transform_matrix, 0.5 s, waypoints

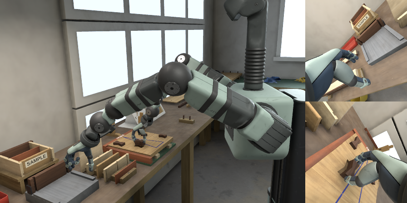R 520 -384 83, -8 -4 -100, 89 -45 -5, 44, tips 13 13 104, 21 69 105, 6 69 105, -9 36 46. L 657 119 200, 1 0 -100, -98 18 -1, 62, tips 13 -2 104, 20 -76 105, 5 -76 105, -9 -34 55. Base. Camera 324 914 642, 9 -96 -25, -100 -8 -4
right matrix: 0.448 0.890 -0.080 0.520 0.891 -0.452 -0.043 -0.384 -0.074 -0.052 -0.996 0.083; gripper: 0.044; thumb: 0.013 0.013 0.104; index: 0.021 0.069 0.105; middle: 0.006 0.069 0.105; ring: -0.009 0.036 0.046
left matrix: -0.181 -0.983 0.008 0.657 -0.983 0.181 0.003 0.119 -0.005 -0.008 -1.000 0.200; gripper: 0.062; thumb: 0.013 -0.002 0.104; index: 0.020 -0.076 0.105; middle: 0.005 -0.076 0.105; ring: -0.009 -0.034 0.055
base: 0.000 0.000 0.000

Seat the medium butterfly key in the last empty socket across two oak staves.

right matrix: 0.447 0.889 -0.099 0.528 0.889 -0.454 -0.064 -0.381 -0.102 -0.060 -0.993 0.075; gripper: 0.030; thumb: 0.016 0.044 0.095; index: 0.019 0.051 0.102; middle: 0.005 0.054 0.101; ring: -0.009 0.036 0.047
left matrix: -0.181 -0.983 0.008 0.657 -0.983 0.181 0.003 0.120 -0.004 -0.007 -1.000 0.200
base: 0.000 0.001 0.001
